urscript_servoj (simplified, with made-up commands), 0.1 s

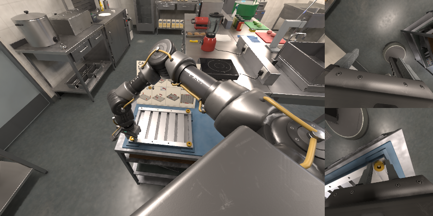R joints 92 9 -126 94 -55 -1 -130, 496 -108 62, 0 0 -100, 83 56 0, 36. L joints -28 125 23 116 -67 23 136, 418 475 326, 0 0 -100, 0 -100 0, 110. Torso joints 905. Base. Head -35 48. Camera 115 -45 699, 55 -38 -74, -57 -82 0
right: servoj([1.5981, 0.1557, -2.1906, 1.6400, -0.9558, -0.0167, -2.2615])
right: rq_move(171)
left: servoj([-0.4902, 2.1774, 0.4011, 2.0224, -1.1746, 0.3965, 2.3679])
left: rq_move(0)
set_torso([0.905])
set_base([0.000, 0.000, 0.0000])
set_head([-0.6113, 0.8374])

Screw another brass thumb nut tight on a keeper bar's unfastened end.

right: servoj([1.6269, 0.1330, -2.2506, 1.6457, -0.8980, 0.0048, -2.6431])
right: rq_move(254)
left: servoj([-0.4917, 2.1767, 0.4004, 2.0226, -1.1738, 0.3951, 2.3679])
set_base([0.000, 0.000, -0.0004])
